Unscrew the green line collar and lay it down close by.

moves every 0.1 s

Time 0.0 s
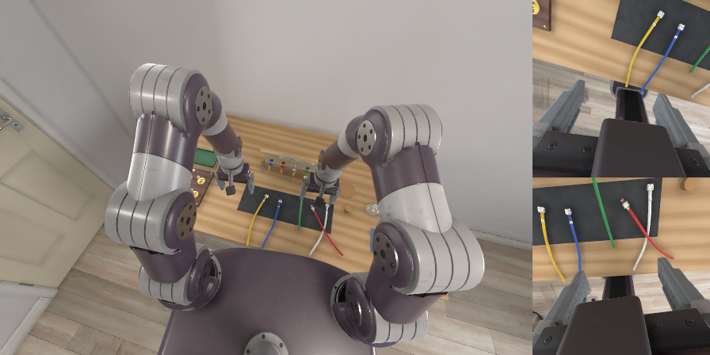C557 R545678341500600500599500486094e548560306 L474669346500600501599500486094e468551313

R500499499 L500499499
R500507507504501500500 L498499499
R501519521511503501500 L495499500
R501526529516505501500 L492500501
R502527531517505502500 L492500501
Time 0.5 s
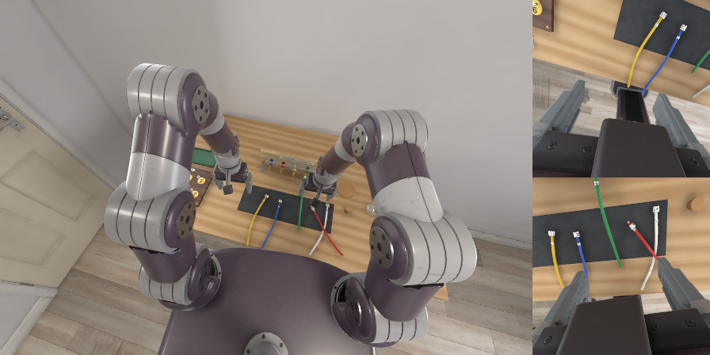C557 R545686350499599515598504481094e548565309 L472669347500600500599500486094e466551313

R502525529518505502500 L492499500
R502523527518505502460 L492499500
R502520524518505502460e501526512 L491499500
R501518523518505503460e502525513 L491499500
R502517521518505503470 L492499501
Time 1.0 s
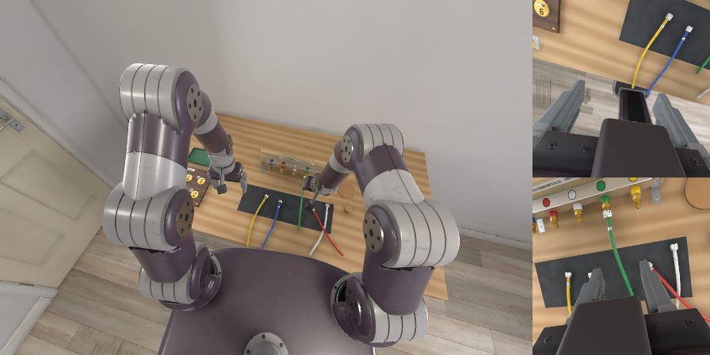C557 R546697364497590544596515475035e549578316 L468669348500600501599500486094e464551314

R502515519518504504500 L492499501
R502512516518504504500 L492499501
R502511512518504504500 L492499500
R502509509518504504500 L492499500
R502506507518504504500 L492499501
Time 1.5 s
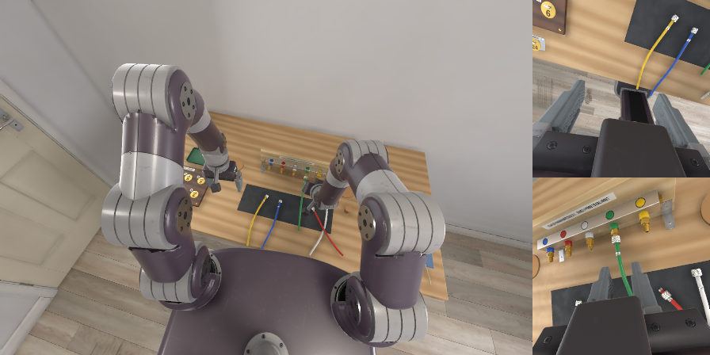C557 R547703371495574567593528475028e550593319 L464669348500600500599500486094e461551314

R502504504513503504500 L494500501
R502501501507502502500
L500499499
R500499498
hold
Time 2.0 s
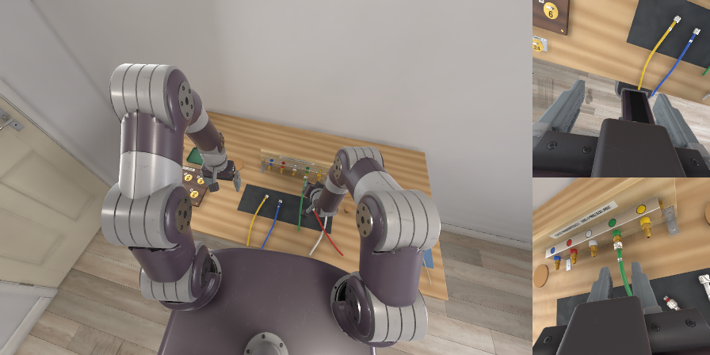C557 R547704372495565576591534476028e550598319 L462669349500600500599500486094e461551314

hold
L500499499
R500499499 L500498498
hold
hold
R501499500500500501500
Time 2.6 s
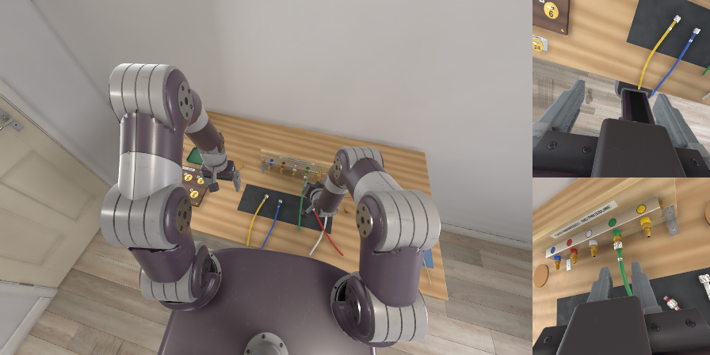C557 R547704372495565576591534476028e550598319 L462669349500600501599500486094e461551314

R503504506502500508500
R505509513504500515500
R506511516505500519500
R506511516506499520500
R503511515506499519500
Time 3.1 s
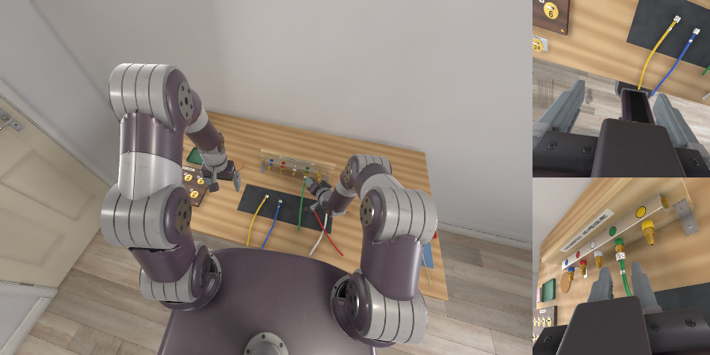C557 R549709379480557579580557479028e560608321 L462669349500600501599500486094e460551314

R501511513506500519500
R499510512505500520500
R498509512505500520500
R497508511506500519500
R496507511506500519500
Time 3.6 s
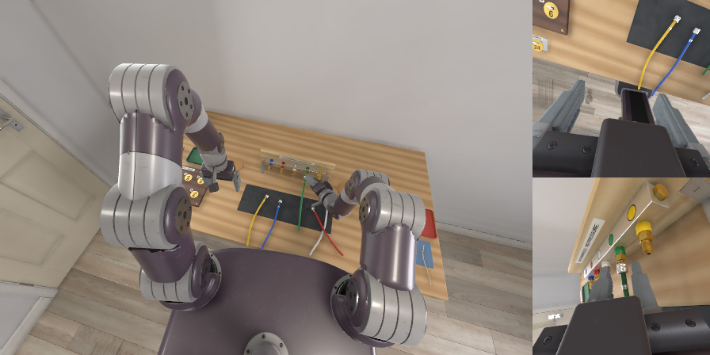C557 R548715387462538584552584486028e567625321 L462669348500600501599500486094e460551314

R496506510506500520500
R496504508506500520500
R496503506506500519500
R497501505505500518500
R498500502503500512500
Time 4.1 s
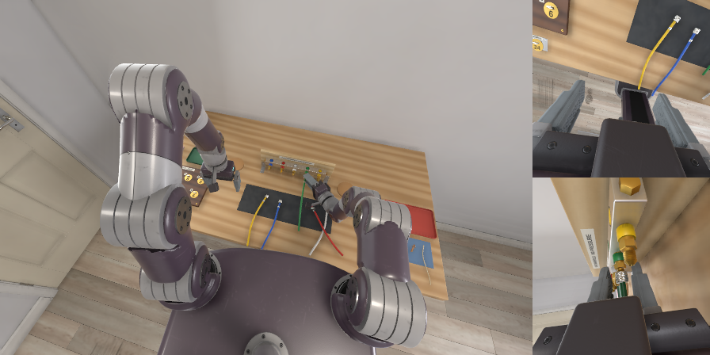C557 R546717391452516586522597494028e569642318 L462669348500600501599500486094e460551314

hold
hold
hold
R500498499501500500472
hold
R500499499
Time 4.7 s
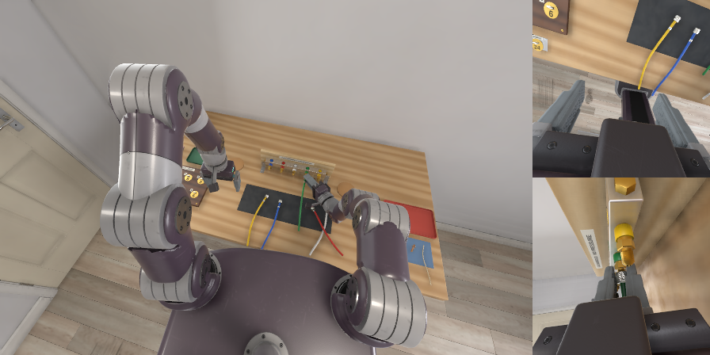C557 R546717391452514587520598495016e569644318 L462669348500600500599500486094e460551314

hold
R500499499500500498500
R500499500498500491500
R500499500495500483500
R500499501493500475500
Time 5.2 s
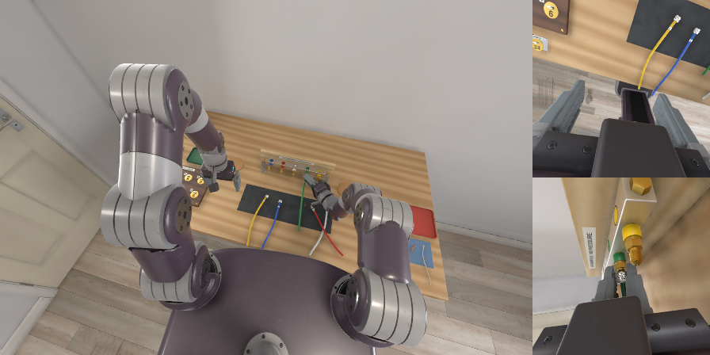C557 R546717391454523586531595492016e568639319 L462669348500600500599500486094e460551314

R499499501492500471500
R499499501492500469500
R499499501492500469500
R499499501492499469500
R500499501492499469500
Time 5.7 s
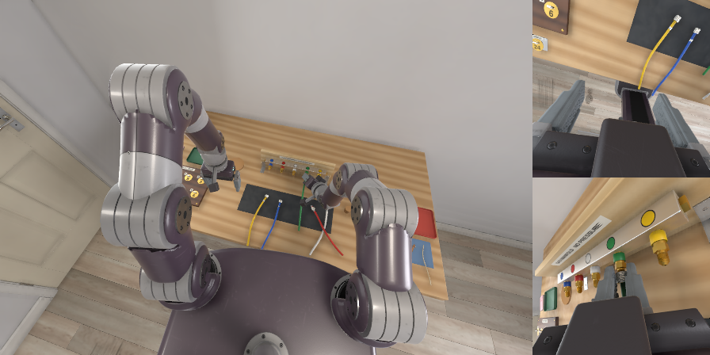C557 R547717391480557580580557479016e559620324 L462669349500600500599500486094e461551314

R500499501492499470500
R500499501493499473500
R500499501493499476500
R500499501494499477500
R500499501494499478500
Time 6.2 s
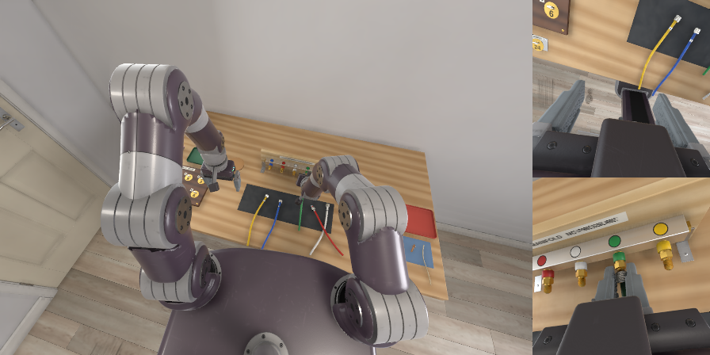C557 R547717391512569571596510474016e545613325 L462669349500600500599500486094e461551314

R500499501495499479500
R500499501495499479500
R500499501494499478500
R500499502494499476500
R500499502494498474500
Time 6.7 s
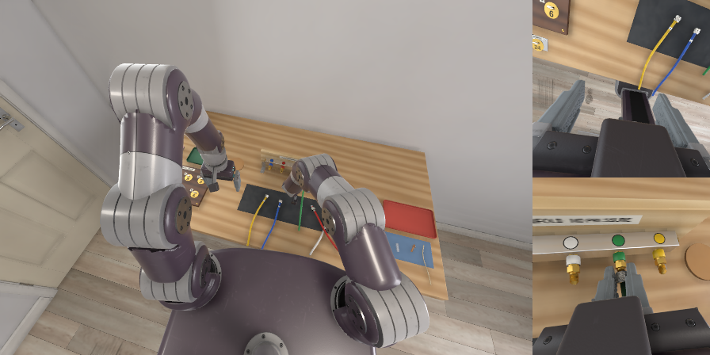C557 R547717391541566563591467475016e532616327 L462669349500600501599500486094e461551314

R500499502493498472500
R500499502493498471500
R500499502493498471500
R500499502493499471500
R500499502493499474500
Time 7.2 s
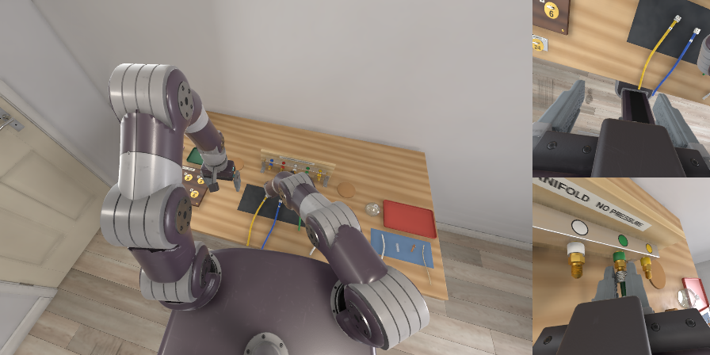C557 R546717391571544555561422483016e522633324 L462669349500600501599500486094e461551314

R500499501494498479500
R500499501497498487500
hold
hold
hold
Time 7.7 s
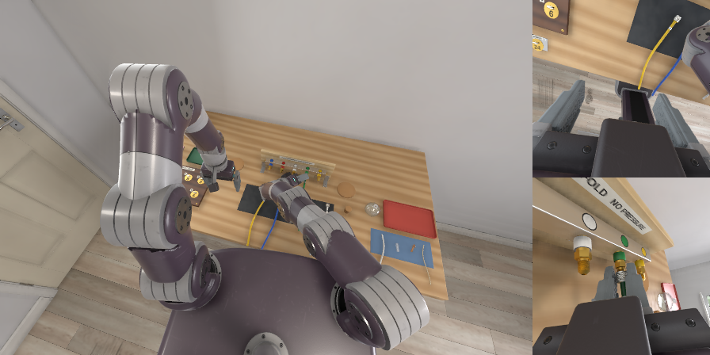C557 R546717391577534554548413487016e521645319 L462669349500600501599500486094e461551314

R500499501500499500512
hold
hold
hold
R501499498501500502500 L501499498
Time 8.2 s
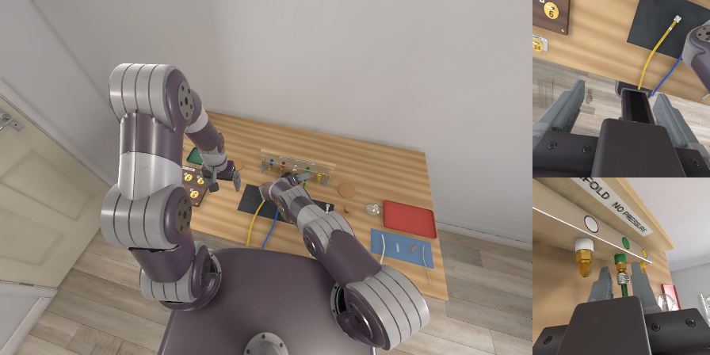C557 R546717391576535554548413488028e521645319 L462669348500600500599500486094e461551314

R501499498503500509500
R500498499505500517500
R500498499507500525500
R501499499507500529500
R502499498508500531500
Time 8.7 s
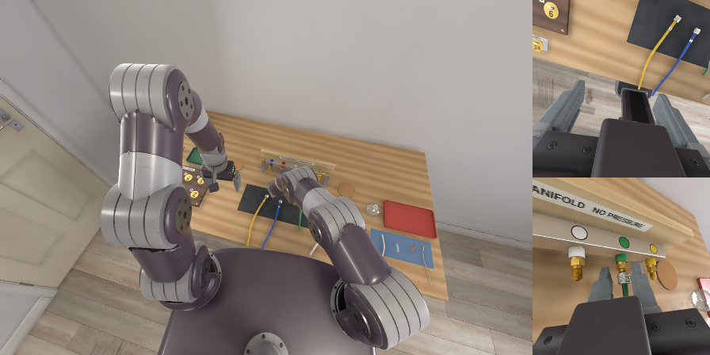C557 R546717391559554560576439480028e523628325 L462669348500600500599500486094e461551314

R502499498508501531500
R502499499507501530500
R501499499507500528500
R501499499506500526500
R501499499506500524500
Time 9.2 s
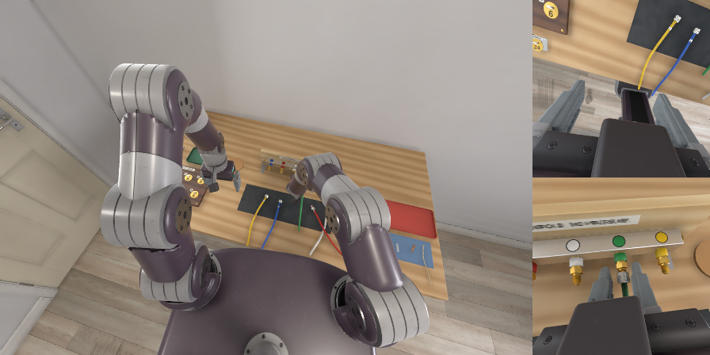C557 R546717391528569567596486475028e535614326 L462669348500600500599500486094e461551314

R501499500506500524500
R501500500506500523500
R501500500506499523500
R501499500507499523500
R501499500508500525500
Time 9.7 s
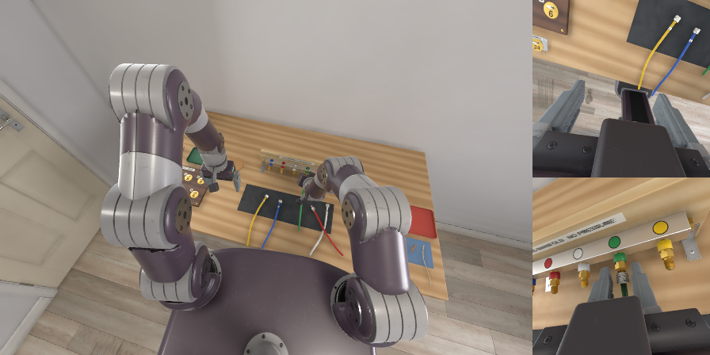C557 R546717391500567575593528475028e547613324 L462669348500600500599500486094e461551314

R500499500508500527500
R500499500508499530500
R500499500509499531500
R500500499510499532500
R500499499510499533500
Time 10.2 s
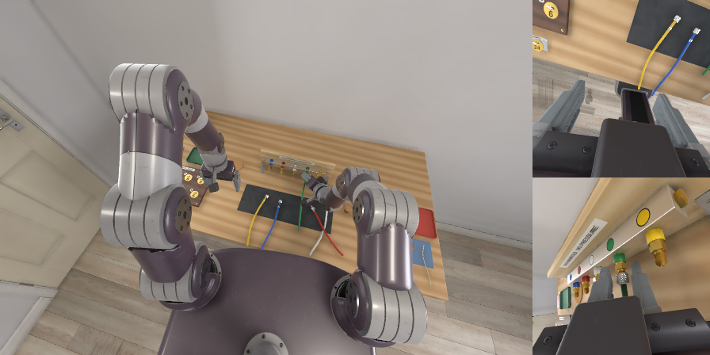C557 R546717392471550582568571481028e561623322 L462669348500600501599500486094e460551314

R500498499510499532500
R500498499509500531500
R500499499508500527500
R500499498508500523500
R500498498505500514500
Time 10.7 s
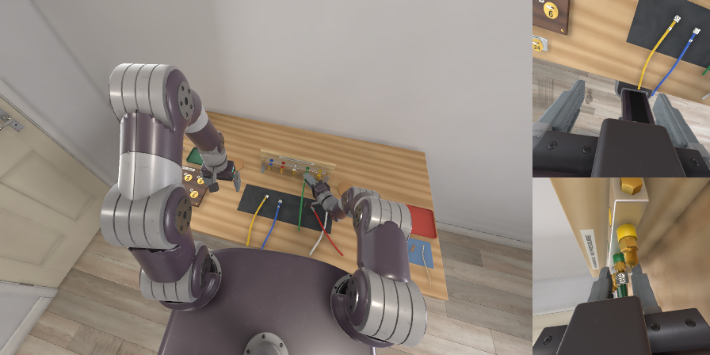C557 R546717391453517587522597493028e568642318 L462669348500600501599500486094e460551314

hold
hold
R500499499501500500500
hold
R500499500501500500472
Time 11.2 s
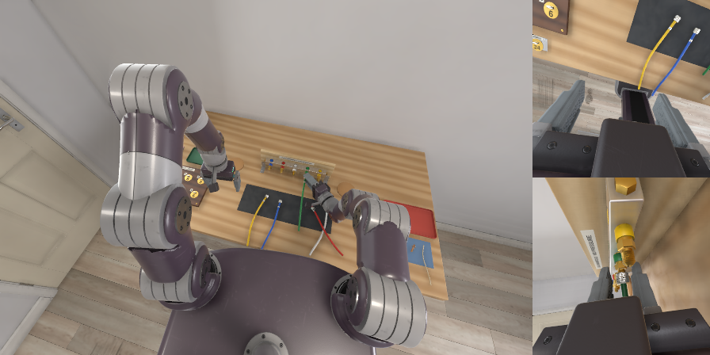C557 R546717391452515587520598494028e569644317 L462669348500600500599500486094e460551314

R500499500
R500499499
hold
R500499499500500498500
R500499499498500491500
R500499500495500483500
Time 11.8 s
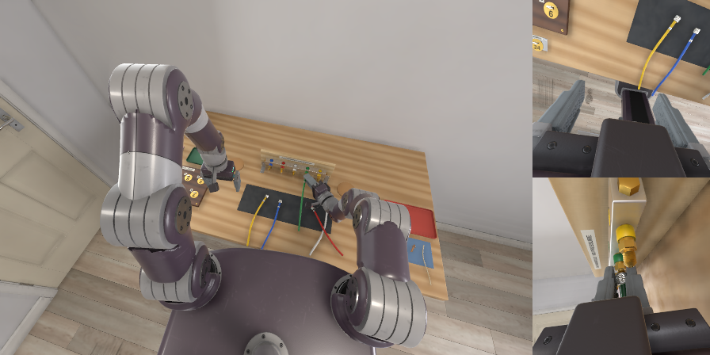C557 R546717391453518587525597493016e568642318 L462669348500600500599500486094e460551314

R500499500493500476500
R500499500493500472500
R500499500492500470500
R500499500492499469500
R500499500492499469500
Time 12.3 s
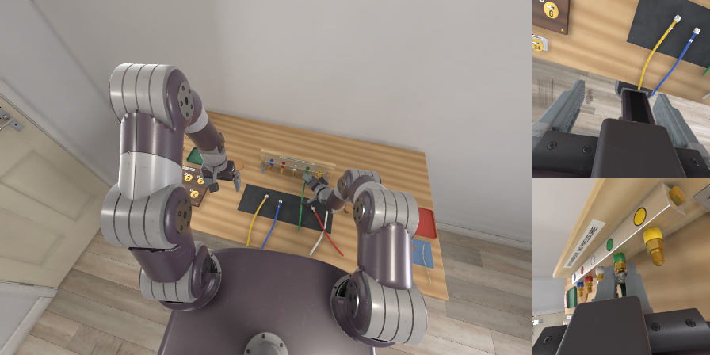C557 R547717392471550582569570481016e561623323 L462669349500600500599500486094e461551314

R500499500492499469500
R500499500492499471500
R500499500493499473500
R500499500493499476500
R500499500494499478500
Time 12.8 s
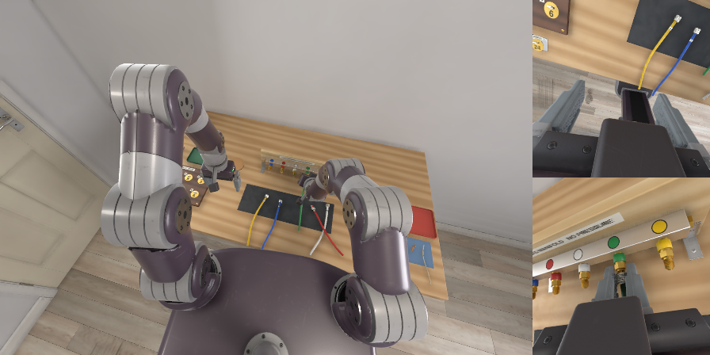C557 R547717392503568573594523475016e547614324 L462669349500600500599500486094e461551314

R500499499495499479500
R500498499495499479500
R500499500494499479500
R500499500494499477500
R500499500494499476500
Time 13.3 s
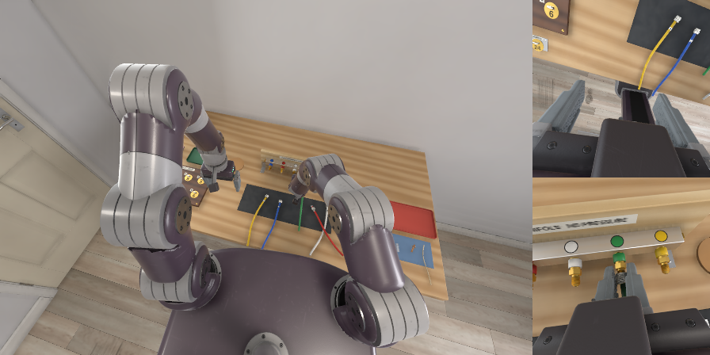C557 R547717391532569566595481474016e535615326 L462669349500600501599500486094e461551314

R500498500494499474500
R499499500493499472500
R499499500493498471500
R499499500492498471500
R499499500492499471500
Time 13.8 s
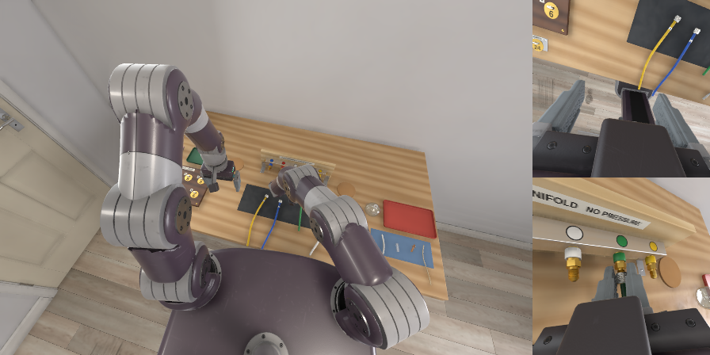C557 R546717391563552557572434481016e523628325 L462669348500600501599500486094e461551314

R499499499493499474500
R499499499494498479500
R499499499496499487500
R499499499499499495500
hold
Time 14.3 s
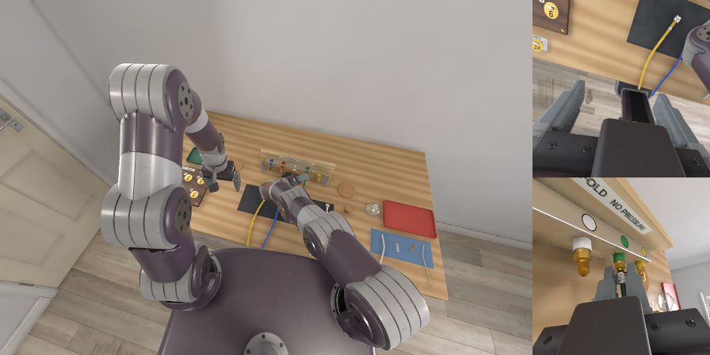C557 R546717391577534554548413487016e521645319 L462669348500600501599500486094e461551314

hold
R499499499500500500512
hold
hold
hold
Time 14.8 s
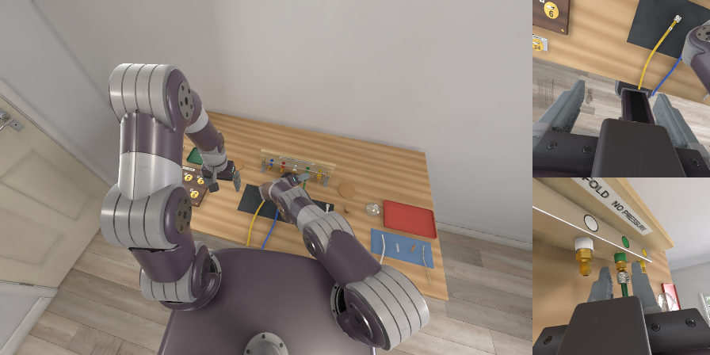C557 R546717391577534554548413487028e521645319 L462669348500600500599500486094e461551314

R501499499501499502500
R501499499503500509500
R501499499505500517500
R501498500507500524500
R502498499507500529500
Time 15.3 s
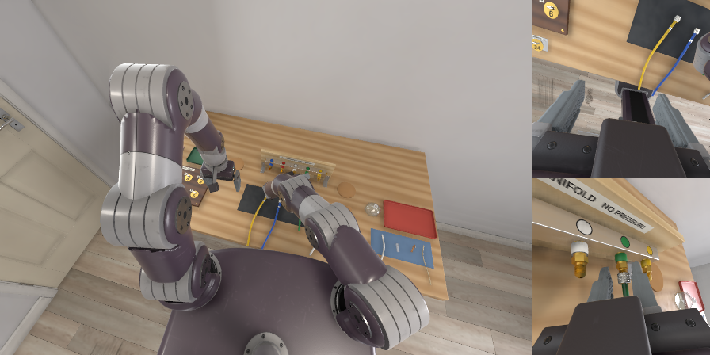C557 R546717391567546558565426483028e522633323 L462669348500600500599500486094e461551314

R501499499508500531500
R501499498508501531500
R502499499507501530500
R502499499507500528500
R501500499506500526500
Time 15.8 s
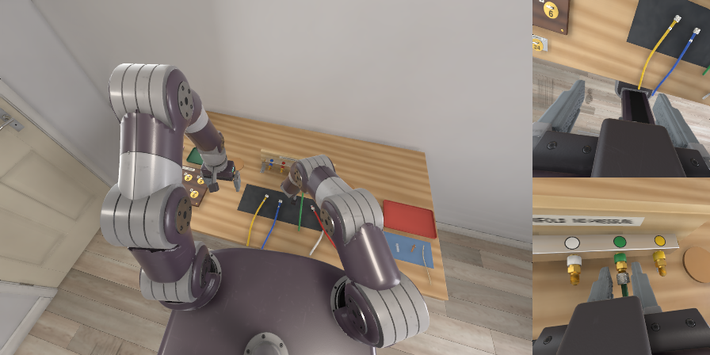C557 R546717391537566565593473475028e532616326 L462669348500600500599500486094e461551314

R501499499506500525500
R501499500506500524500
R501499500506499523500
R501499500507499522500
R501499500507500523500
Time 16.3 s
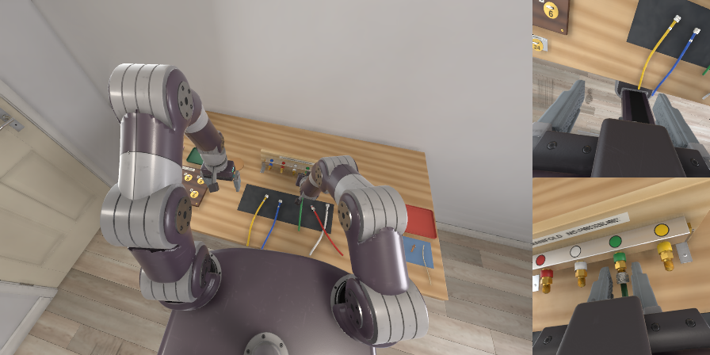C557 R546717391508569572595516475028e545613324 L462669348500600500599500486094e461551314

R500499500507500525500
R500499501508499527500
R500499500509499529500
R500499499509499531500
R500499500510499532500
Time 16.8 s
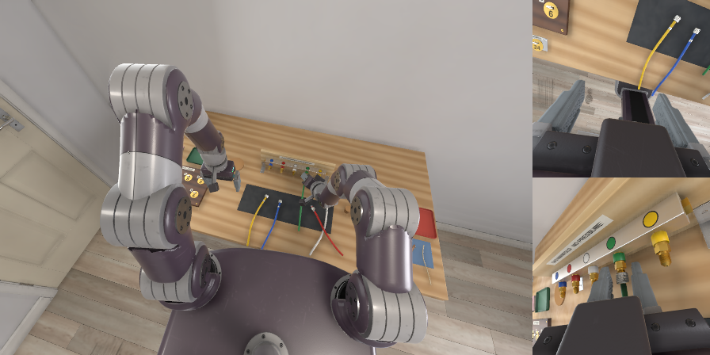C557 R546717391477555580576562479028e558620322 L462669348500600501599500486094e460551314

R500499500510499532500
R500499499510500532500
R500498499510500531500
R500498499509500527500
R500498499507499523500
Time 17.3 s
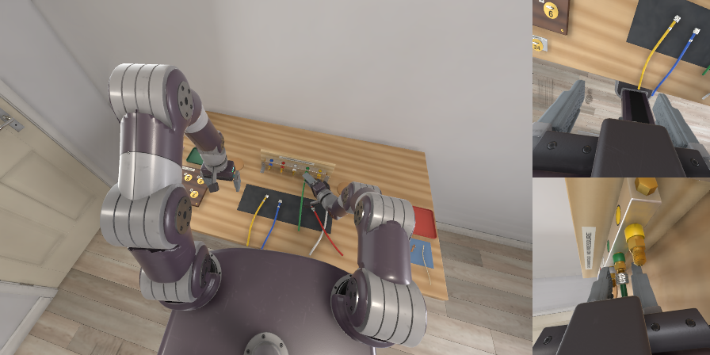C557 R546717391455524586532594491028e567639318 L462669348500600501599500486094e460551314

R501498499505500514500
R501499499503500505500
hold
hold
R500498499500500500472
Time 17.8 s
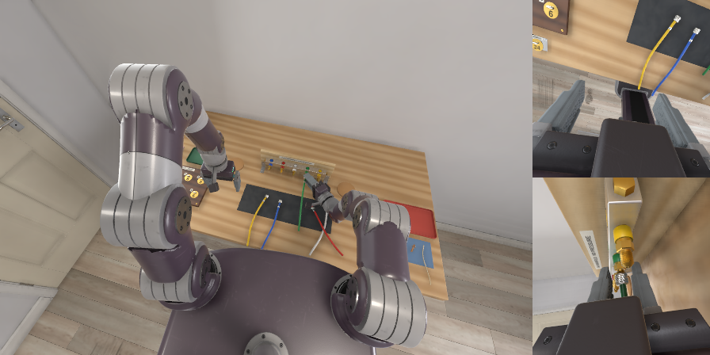C557 R546717391452515587520598495028e569645317 L462669348500600501599500486094e460551314

hold
hold
hold
R500499499500500498500
R499499500498500491500
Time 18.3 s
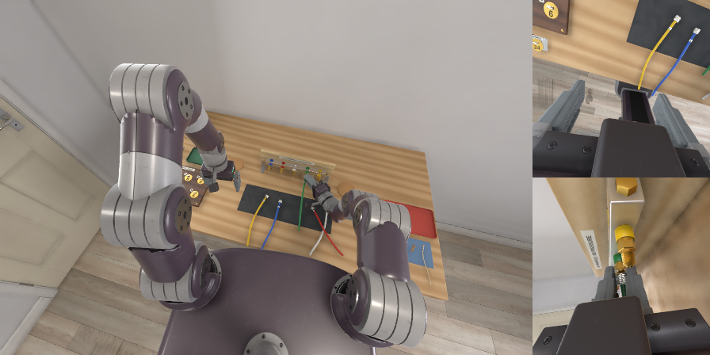C557 R546717391452516586522597494016e569644317 L462669348500600500599500486094e460551314

R499499500496500483500
R499499500494500476500
R499499500493500471500
R499499499492500469500
R499499499492499469500
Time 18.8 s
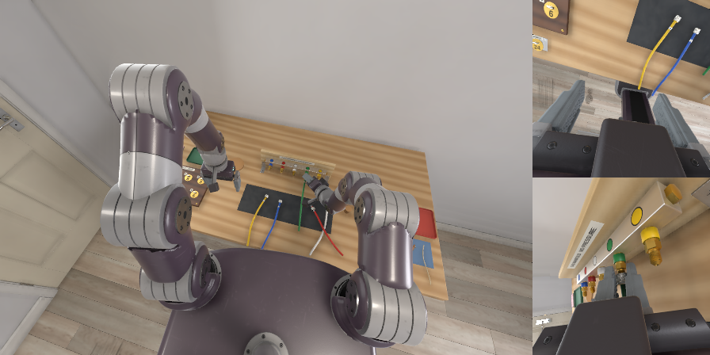C557 R547717391469547583565574482016e563627321 L462669348500600500599500486094e461551314

R499499500492499469500
R499499500492499469500
R499499500492499471500
R499499500492499474500
R499499500493499476500
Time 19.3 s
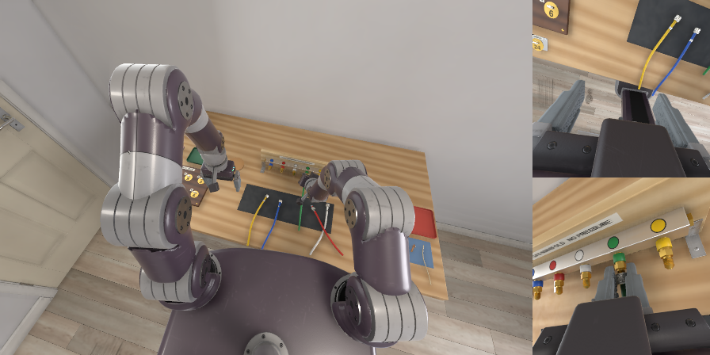C557 R547717392501567574593527475016e550615323 L462669349500600501599500486094e461551314

R499499499494499478500
R499499499494499480500
R499499499494499480500
R499499500494498479500
R499499500494498478500
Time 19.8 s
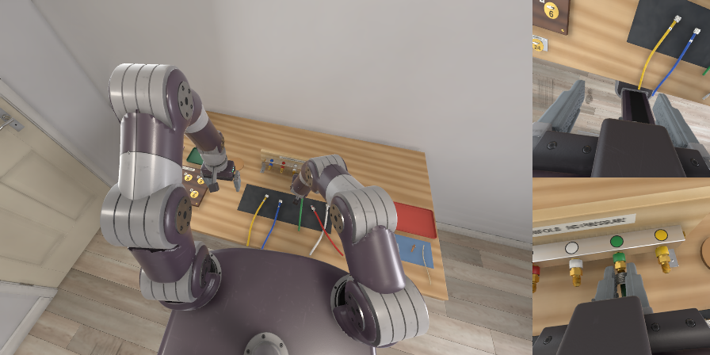C557 R547717391528569567596486474016e538614325 L462669349500600501599500486094e461551314

R499499500494499476500
R499499500494499474500
R499499499493498472500
R499499499492498471500
R499499498492499470500
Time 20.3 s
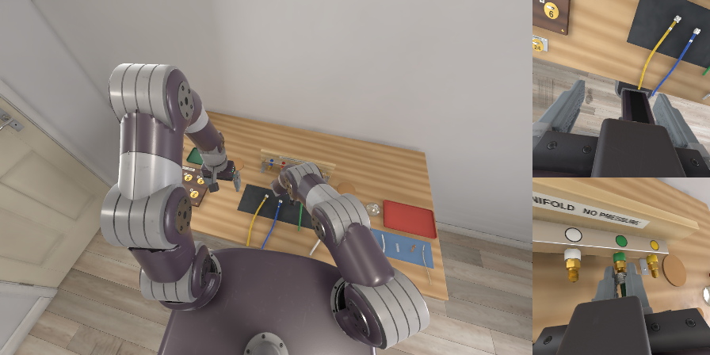C557 R546717391560555558576438479016e525624325 L462669348500600501599500486094e461551314

R498499498492499471500
R498499497493498474500
R498499497494498478500
R498499496496499487500
hold
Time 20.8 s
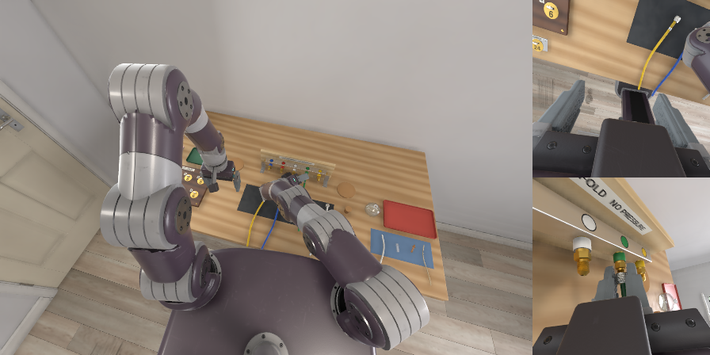C557 R546717391576535554548413487016e521644319 L462669348500600500599500486094e460551313

hold
R498499496500500500512
hold
hold
hold
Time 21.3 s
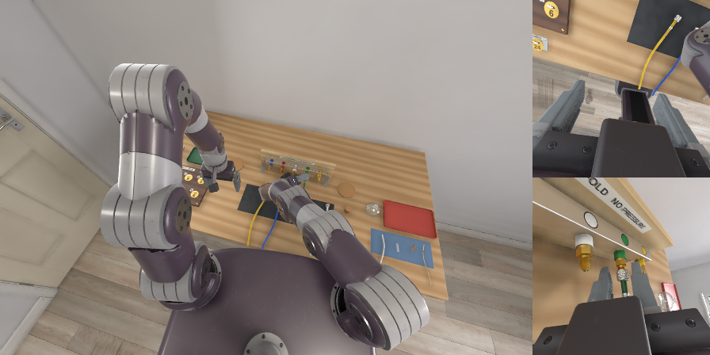C557 R546717390576534555548413487028e521644319 L462669348500600501599500486094e461551314

R502500500500500501500
R502500501502500509500
R502499502505500517500
R501498502507500525500
R501498500507500529500
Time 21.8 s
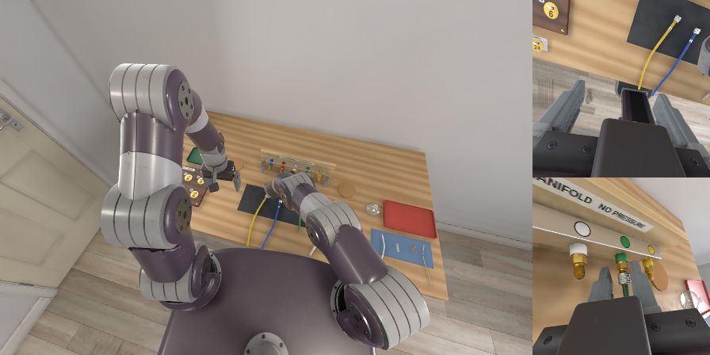C557 R546717391567547557566426483028e522633323 L462669348500600500599500486094e461551314

R501498499508500531500
R502499498508500531500
R502499498507500530500
R501499499507500528500
R501499499507500526500
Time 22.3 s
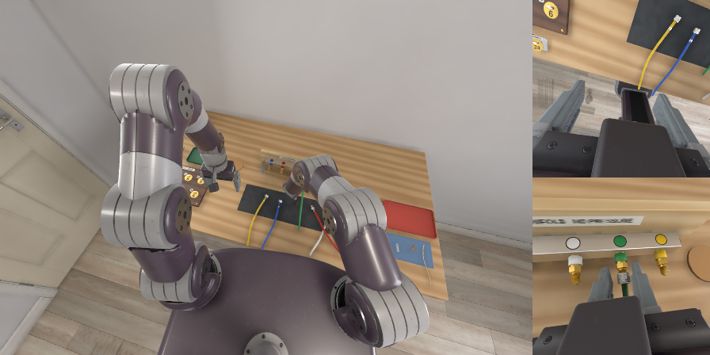C557 R546717391533567566594478475028e532616326 L462669348500600500599500486094e461551314

R501499499506500525500
R501499500506500524500
R501500500506500523500
R501499500506500522500e524505490
R501499500507500523500
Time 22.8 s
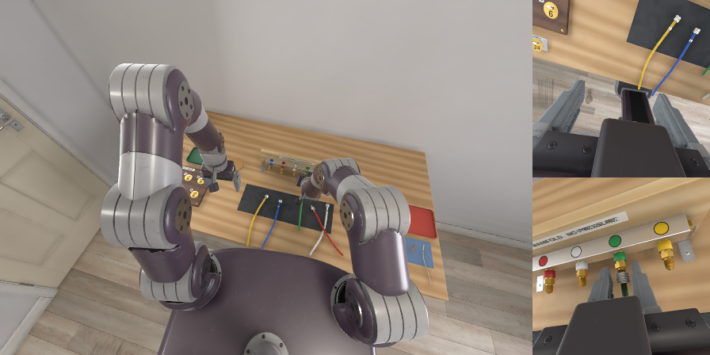C557 R546717391505568573595520474028e545613322 L462669348500600500599500486094e461551314

R501499500508499524500
R500499500508499526500
R499499501508499529500
R499499500509499532500
R500499499510499533500
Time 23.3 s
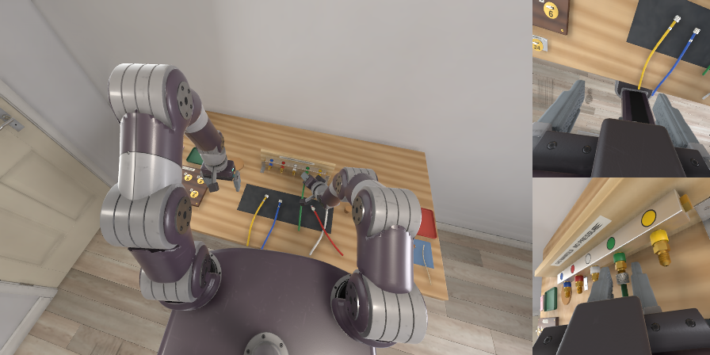C557 R546717391474552581572566480028e558621321 L462668348500600501599500486094e460550314

R500499499510499532500
R500499499510499532500
R500498499510500531500
R500498499509500527500
R500498499507500522500
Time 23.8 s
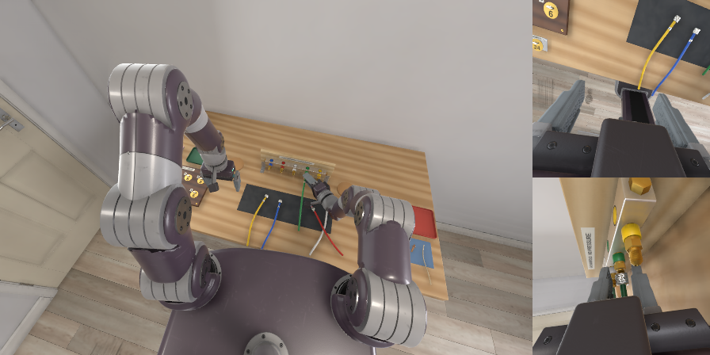C557 R546717391454521586528596492028e567639317 L462668348500600501599500486094e460550314

R500498499505500514500
hold
hold
hold
R500499499501500500472
